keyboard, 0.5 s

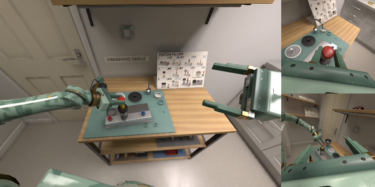R 197 180 213, -87 7 48, 42 -39 82, 110. L -102 398 348, 69 57 46, 55 0 -83, 38. Base. Camera 626, 0 71 70, 100 0 0

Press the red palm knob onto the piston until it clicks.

L> w1 x10
